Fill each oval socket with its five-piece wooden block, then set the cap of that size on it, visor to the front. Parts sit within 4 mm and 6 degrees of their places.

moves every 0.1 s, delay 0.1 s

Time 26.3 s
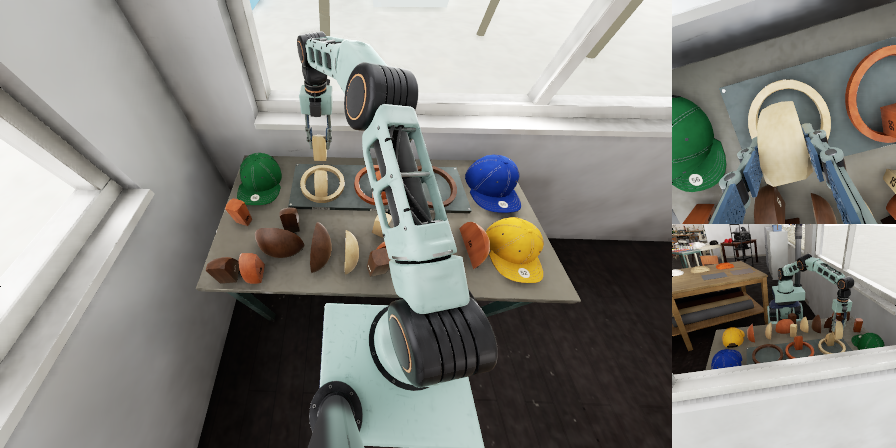C558 R487633420500600499600500496045e518549339

R501551501
R500544499
R499530499
R499515500
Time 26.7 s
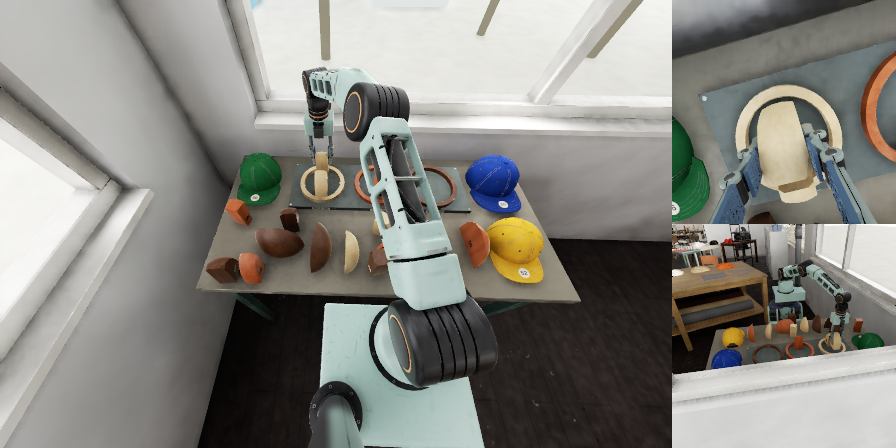C558 R488653421501600499600499497045e518558342

hold
hold
hold
hold
R501502500499500501500
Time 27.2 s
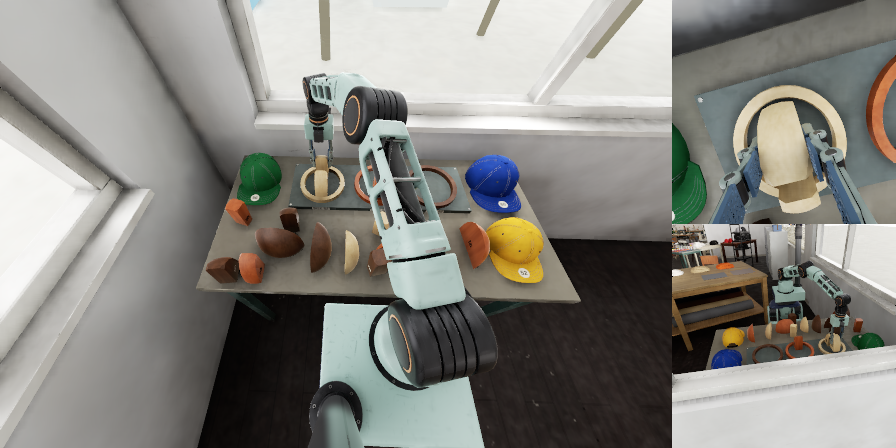C558 R488655421500600499600500497045e518559343

R501504500
R501506500
R500505500
R500505500
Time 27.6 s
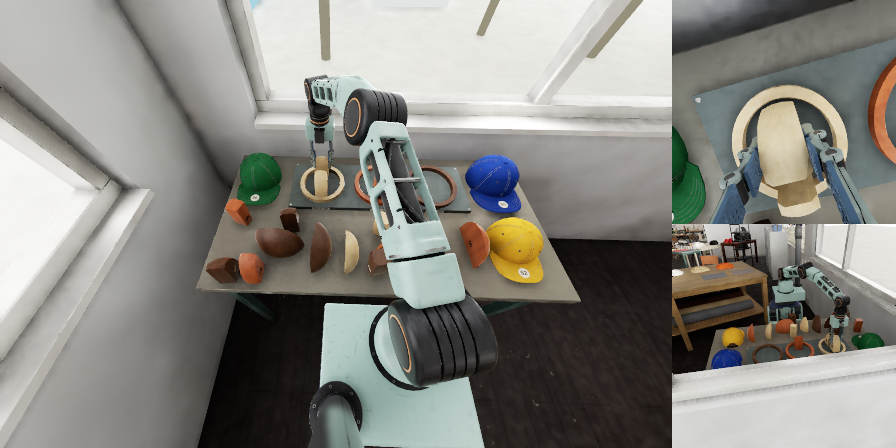C558 R488657421499600498600501497045e518561344

R500505501
R500505501
R500505501
R500505501
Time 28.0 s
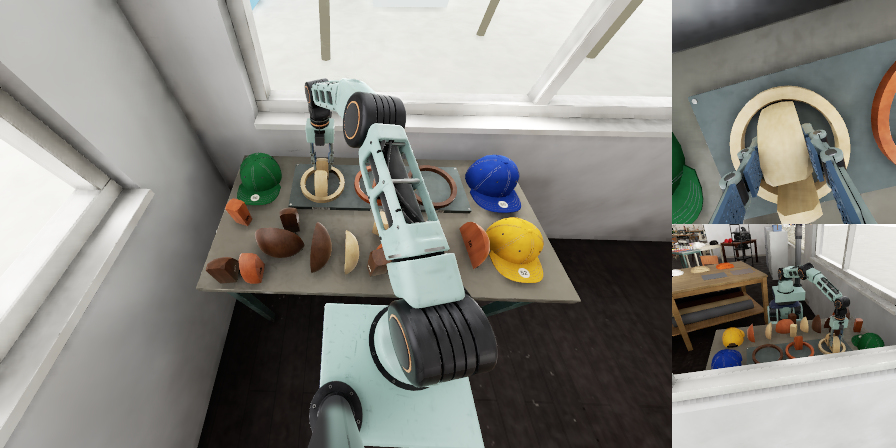C558 R488659421500600498600500497045e518562344

R500505501
R500503500
hold
hold
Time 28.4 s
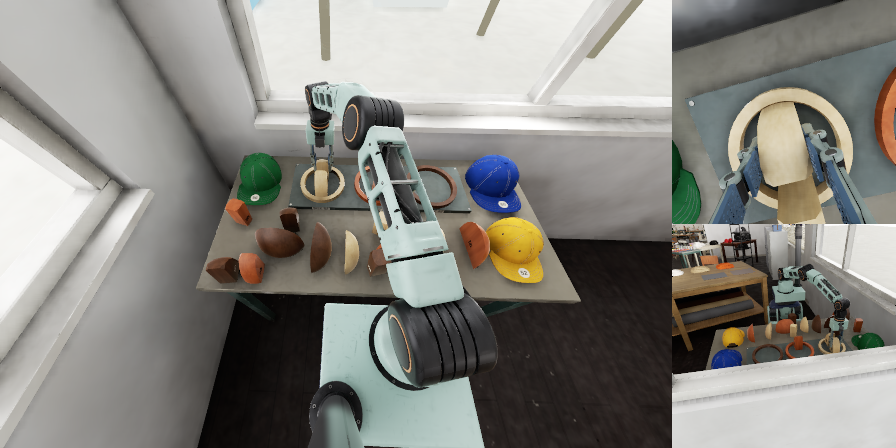C558 R488661421500600499600500497045e517564344

R500501500500500500513
hold
hold
hold
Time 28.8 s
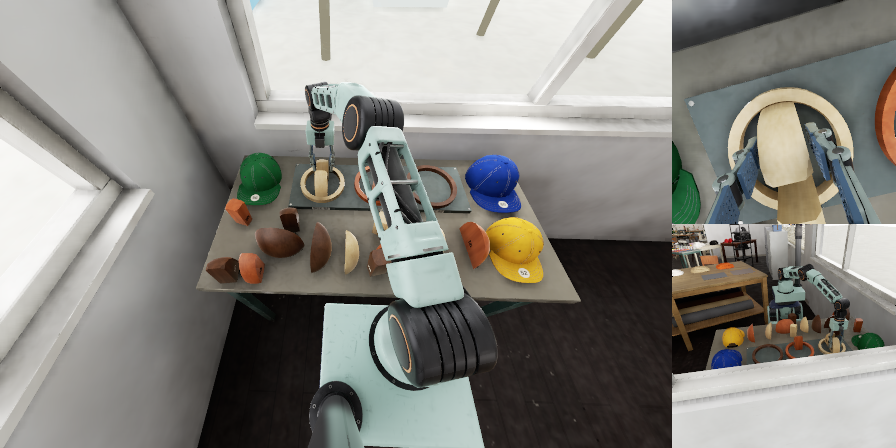C558 R488661421500600499600500497059e517564344

R500494500
R500482500
R500468500
R499456499500499500500
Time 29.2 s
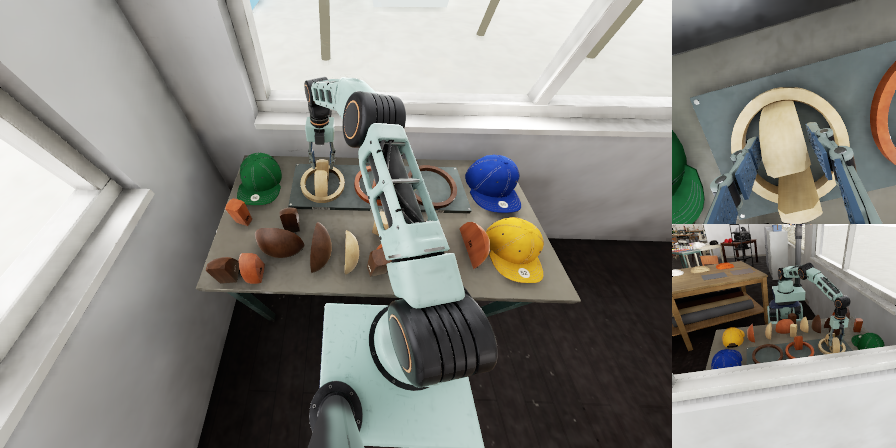C558 R488656421500600499600500497058e518562344

R496456494500495500500
R491468487499488500500
R483482476499479500500
R474492463500468500500e504467485
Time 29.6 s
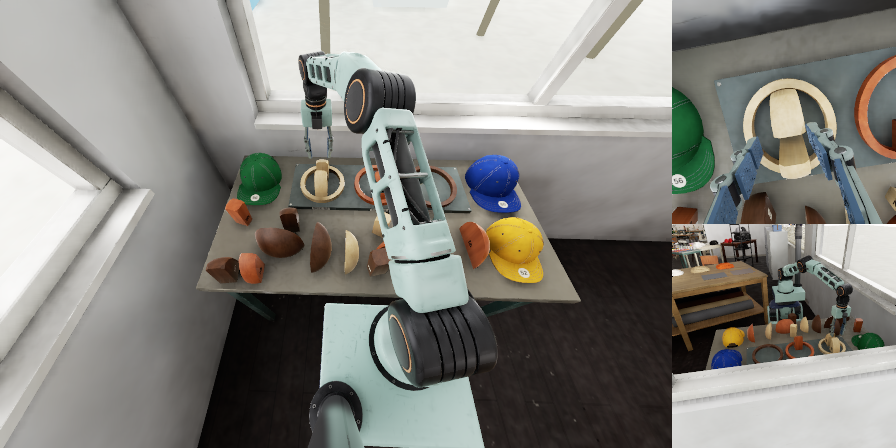C558 R485640418500600499600501509058e518552340

R468497453500460500500
R465499450500456500500
R463501448500455500500
R463500448499455501500
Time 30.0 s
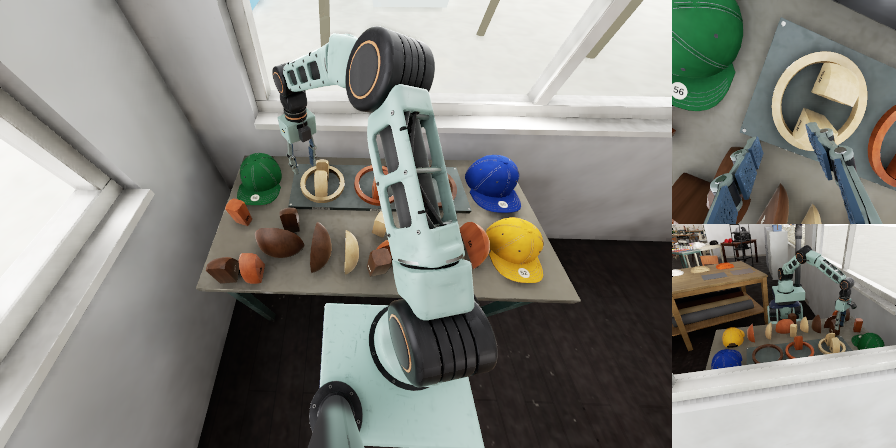C558 R471639397500600499576500565058e519538333

R464500448499456501500
R465500448499456500500
R464500448500455500500
R463500448500454500500
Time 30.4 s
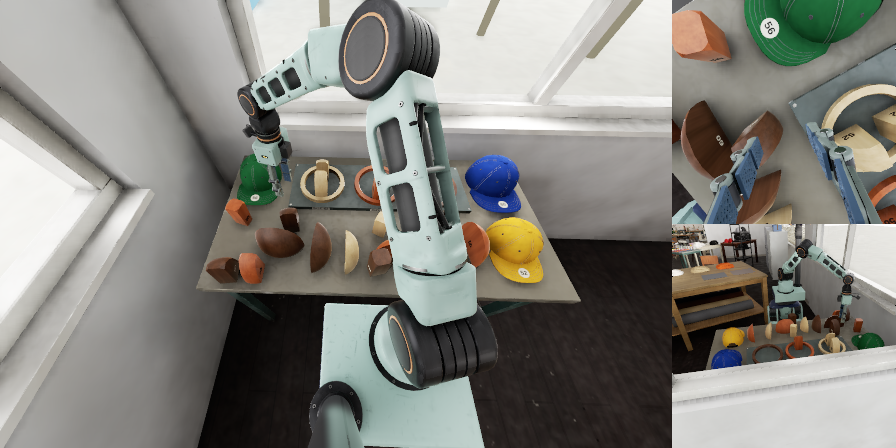C558 R455639375501600499519500598058e516530327

R464500448499455500500
R464500448499455500500e490501498
R464500448499455501500
R465501448499456501500
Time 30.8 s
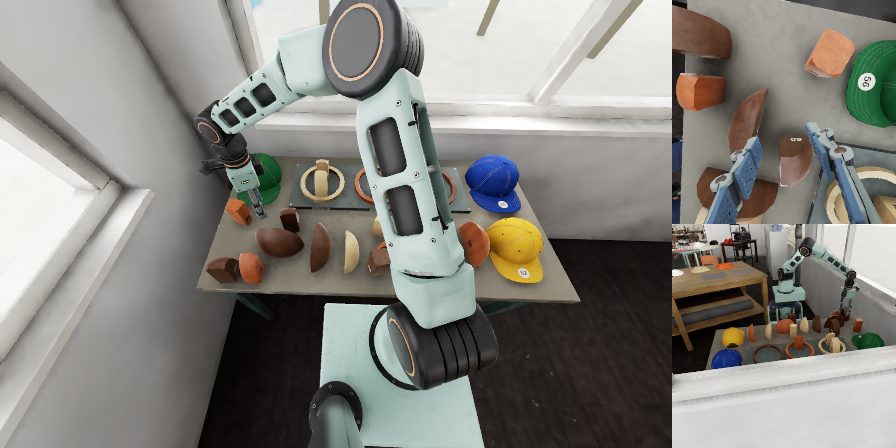C558 R440640352501600500453500588058e512529324

R464501447499456500500
R463500447500455500500
R465501449500456501500
R467502452499458501500
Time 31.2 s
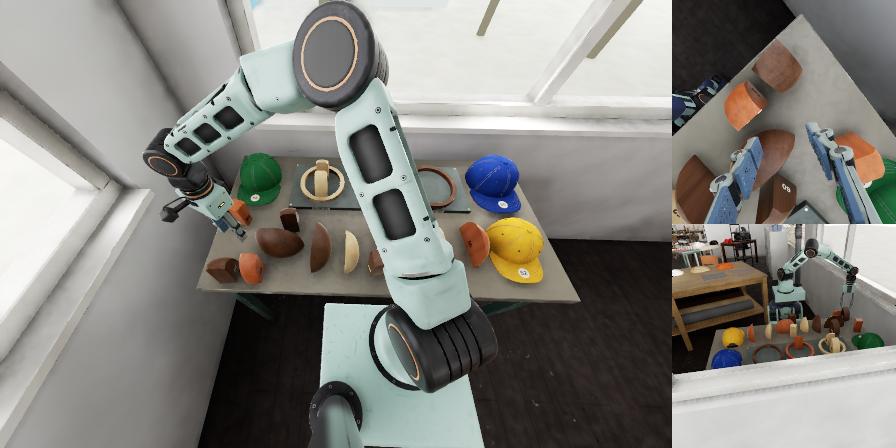C558 R424640330501600500408501539058e503531322

R472505460499465501500
R481511472500476501500
R490511484500486501500
R496506494
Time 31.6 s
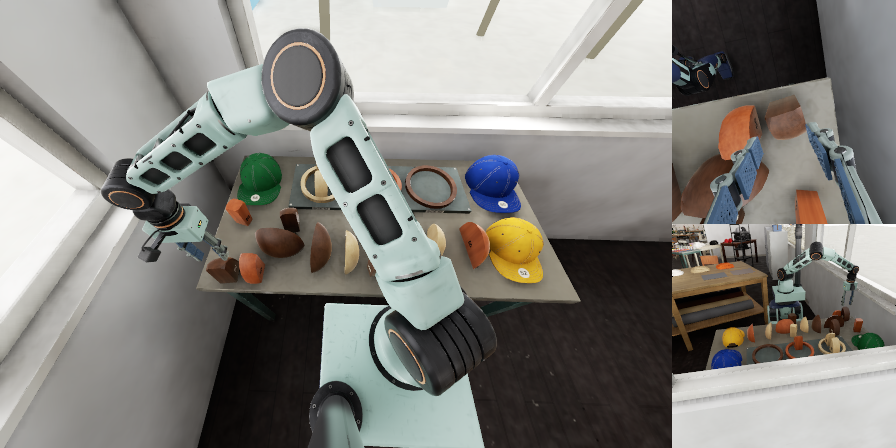C558 R414643315500600500400500494058e494536321

hold
hold
R501500500500500500500
R500506500500500500507
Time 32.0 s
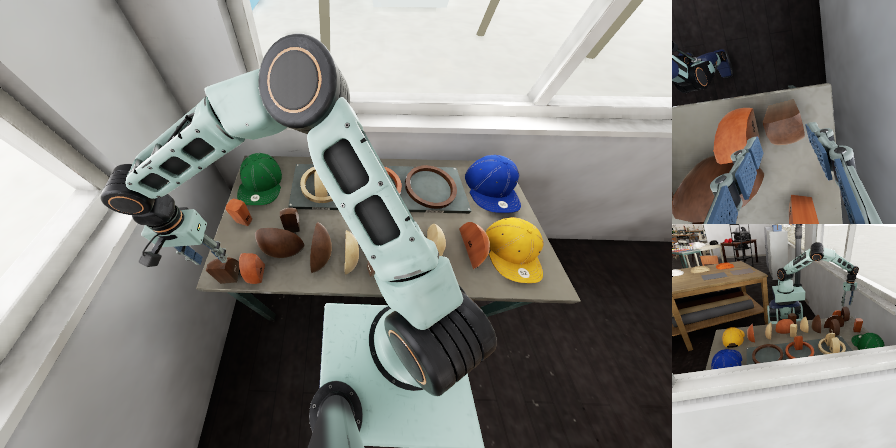C558 R413644314500600499400500492058e492537321

R499517501500500499500
R499529502e491517506
R499537501e490521507
R500536500e491518505
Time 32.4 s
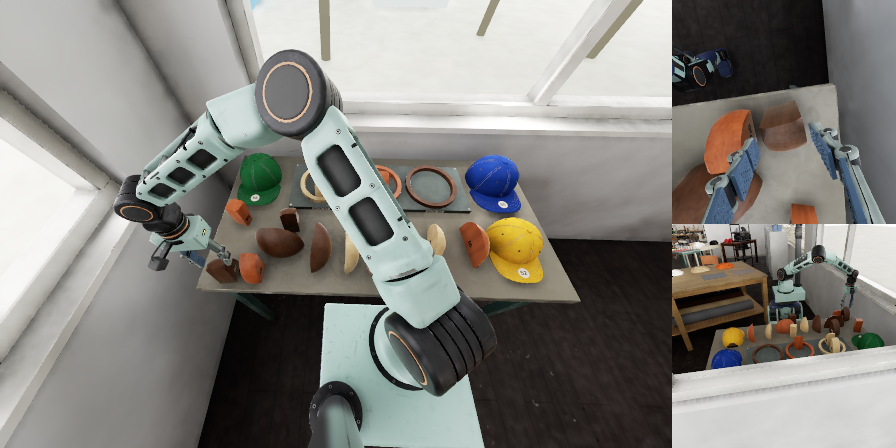C558 R413653314501600499400501492065e490541322

R500526500e493512503
R500514500e496507502
R500505500
hold
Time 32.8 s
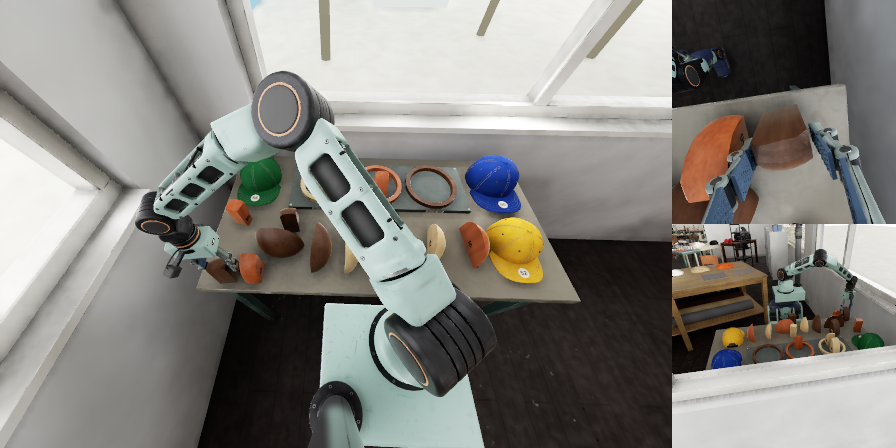C558 R413662314501600499400501492065e487547324

hold
R500500500500500500472
hold
hold
hold
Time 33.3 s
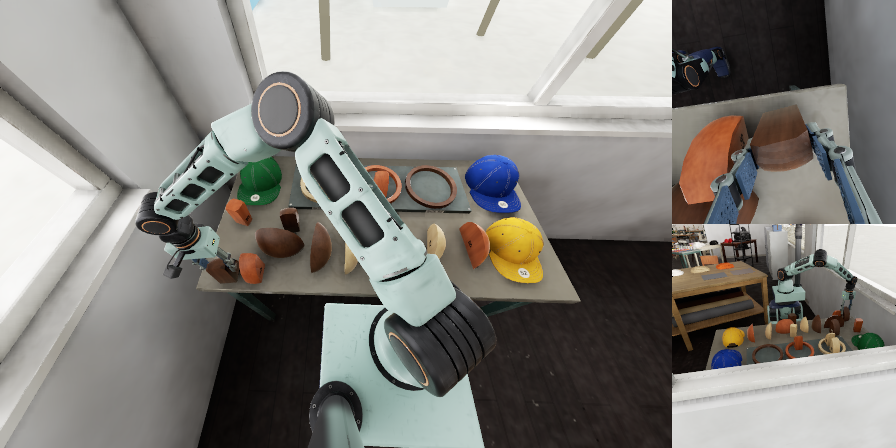C558 R413662314501600499400501492053e487547324

hold
hold
R500499500
R500492500
